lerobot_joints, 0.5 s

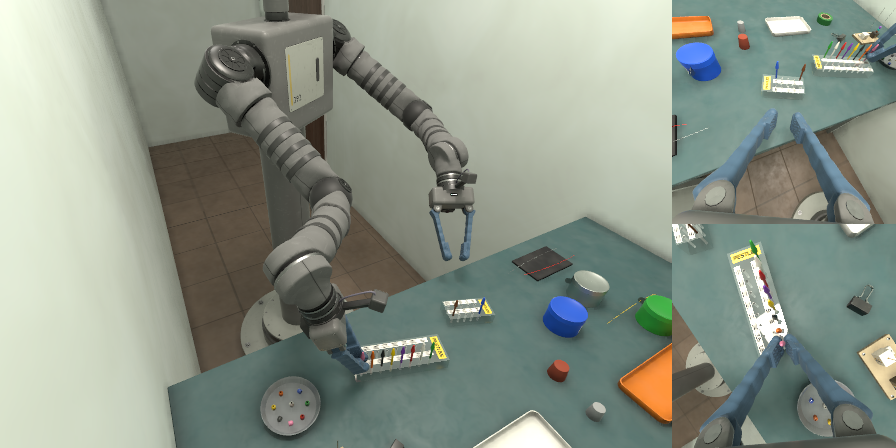R joints 51 -1 65 89 98 145 27, 534 -520 45, 33 19 -92, 51 -86 0, 2. L joints 55 11 -69 82 -142 53 -12, 614 -174 75, 38 -68 -63, -88 -48 0, 22. Camera 690 -881 644, -39 70 -59, 87 49 0
{"right_j1.pos": 50.8, "right_j2.pos": -0.5, "right_j3.pos": 65.4, "right_j4.pos": 88.8, "right_j5.pos": 98.2, "right_j6.pos": 144.8, "right_j7.pos": 26.8, "right_grip.pos": 2, "left_j1.pos": 54.9, "left_j2.pos": 10.6, "left_j3.pos": -69.3, "left_j4.pos": 81.6, "left_j5.pos": -141.7, "left_j6.pos": 52.5, "left_j7.pos": -11.9, "left_grip.pos": 18}

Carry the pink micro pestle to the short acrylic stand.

{"right_j1.pos": 53.3, "right_j2.pos": 0.6, "right_j3.pos": 61.9, "right_j4.pos": 92.2, "right_j5.pos": 82.5, "right_j6.pos": 162.2, "right_j7.pos": 13.6, "right_grip.pos": 0, "left_j1.pos": 54.9, "left_j2.pos": 10.6, "left_j3.pos": -69.3, "left_j4.pos": 81.7, "left_j5.pos": -141.7, "left_j6.pos": 52.6, "left_j7.pos": -11.9, "left_grip.pos": 18}
